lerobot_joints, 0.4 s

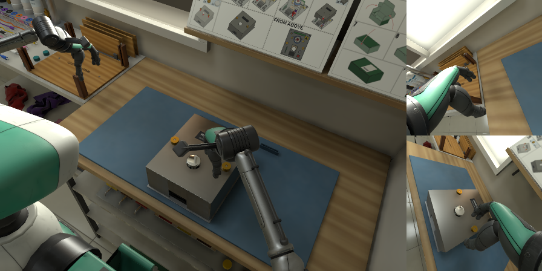R joints 134 75 -100 123 103 -67 10, 453 -195 202, 0 -1 -100, 76 64 0, 60, tips 15 10 124, 24 84 125, 6 84 125, -9 40 66, -21 39 59. L joints 142 69 -122 99 79 -67 46, 583 376 170, 0 -1 -100, -97 -26 0, 79, tips 14 0 124, 24 -94 125, 7 -94 126, -10 -40 66, -22 -39 60. Torso joints 186. Base. Camera 40 -391 811, 58 32 -75, 52 -85 4
{"right_j1.pos": 134.2, "right_j2.pos": 75.0, "right_j3.pos": -99.7, "right_j4.pos": 123.1, "right_j5.pos": 102.7, "right_j6.pos": -67.3, "right_j7.pos": 9.9, "right_grip.pos": 62, "right_thumb_x.pos": 15.0, "right_thumb_y.pos": 9.6, "right_thumb_z.pos": 124.3, "right_index_x.pos": 24.1, "right_index_y.pos": 84.0, "right_index_z.pos": 125.4, "right_middle_x.pos": 6.1, "right_middle_y.pos": 84.2, "right_middle_z.pos": 125.2, "right_ring_x.pos": -9.5, "right_ring_y.pos": 40.1, "right_ring_z.pos": 65.6, "right_little_x.pos": -21.2, "right_little_y.pos": 38.8, "right_little_z.pos": 59.2, "left_j1.pos": 142.3, "left_j2.pos": 69.2, "left_j3.pos": -121.8, "left_j4.pos": 98.9, "left_j5.pos": 79.4, "left_j6.pos": -67.3, "left_j7.pos": 45.8, "left_grip.pos": 82, "left_thumb_x.pos": 14.5, "left_thumb_y.pos": 0.0, "left_thumb_z.pos": 124.1, "left_index_x.pos": 23.9, "left_index_y.pos": -93.6, "left_index_z.pos": 124.9, "left_middle_x.pos": 6.7, "left_middle_y.pos": -93.7, "left_middle_z.pos": 125.6, "left_ring_x.pos": -9.8, "left_ring_y.pos": -40.0, "left_ring_z.pos": 66.1, "left_little_x.pos": -21.7, "left_little_y.pos": -38.7, "left_little_z.pos": 59.7, "t1.pos": 186.0, "forward.pos": 0.0, "left.pos": 0.0, "turn_left.pos": 0.0}

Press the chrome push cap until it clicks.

{"right_j1.pos": 135.0, "right_j2.pos": 82.2, "right_j3.pos": -96.7, "right_j4.pos": 122.1, "right_j5.pos": 106.7, "right_j6.pos": -73.2, "right_j7.pos": 2.5, "right_grip.pos": 62, "right_thumb_x.pos": 15.1, "right_thumb_y.pos": 9.4, "right_thumb_z.pos": 124.3, "right_index_x.pos": 24.1, "right_index_y.pos": 84.2, "right_index_z.pos": 125.4, "right_middle_x.pos": 6.1, "right_middle_y.pos": 84.8, "right_middle_z.pos": 125.3, "right_ring_x.pos": -9.5, "right_ring_y.pos": 40.1, "right_ring_z.pos": 65.8, "right_little_x.pos": -21.0, "right_little_y.pos": 38.8, "right_little_z.pos": 59.3, "left_j1.pos": 142.3, "left_j2.pos": 69.2, "left_j3.pos": -121.8, "left_j4.pos": 98.9, "left_j5.pos": 79.4, "left_j6.pos": -67.3, "left_j7.pos": 45.8, "left_grip.pos": 82, "left_thumb_x.pos": 14.3, "left_thumb_y.pos": -0.3, "left_thumb_z.pos": 124.3, "left_index_x.pos": 24.0, "left_index_y.pos": -94.0, "left_index_z.pos": 125.0, "left_middle_x.pos": 6.7, "left_middle_y.pos": -93.7, "left_middle_z.pos": 125.7, "left_ring_x.pos": -9.9, "left_ring_y.pos": -40.3, "left_ring_z.pos": 65.5, "left_little_x.pos": -21.5, "left_little_y.pos": -38.7, "left_little_z.pos": 59.7, "t1.pos": 186.0, "forward.pos": 0.0, "left.pos": 0.0, "turn_left.pos": 0.0}
